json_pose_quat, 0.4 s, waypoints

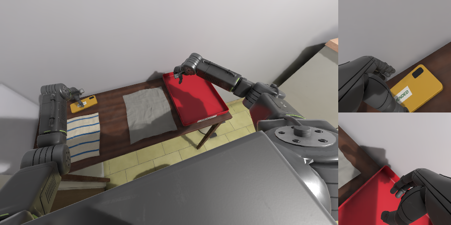R 602 -258 94, 0 0 -100, 100 7 0, 35, tips 13 16 104, 18 63 106, 3 63 105, -10 64 102, -23 66 92. L 685 304 54, 0 0 -100, -99 -17 0, 81, tips 12 8 104, 18 -86 105, 3 -87 105, -11 -87 102, -23 -86 87. Base. Camera 118 -23 631, 47 -17 -87, -34 -94 0
{"right": {"position": [0.602, -0.258, 0.094], "rotation": [0.000, -0.683, -0.731, -0.003], "gripper": 0.035, "thumb": [0.013, 0.016, 0.104], "index": [0.018, 0.063, 0.106], "middle": [0.003, 0.063, 0.105], "ring": [-0.010, 0.064, 0.102], "little": [-0.023, 0.066, 0.092]}, "left": {"position": [0.685, 0.304, 0.054], "rotation": [0.001, -0.764, 0.645, -0.002], "gripper": 0.081, "thumb": [0.012, 0.008, 0.104], "index": [0.018, -0.086, 0.105], "middle": [0.003, -0.087, 0.105], "ring": [-0.011, -0.087, 0.102], "little": [-0.023, -0.086, 0.087]}, "base": [0.000, 0.000, 0.000]}

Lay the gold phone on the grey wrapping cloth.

{"right": {"thumb": [0.013, 0.015, 0.105], "ring": [-0.010, 0.063, 0.102]}, "left": {"position": [0.692, 0.313, 0.009], "rotation": [0.004, -0.767, 0.641, -0.005], "little": [-0.024, -0.086, 0.087]}}
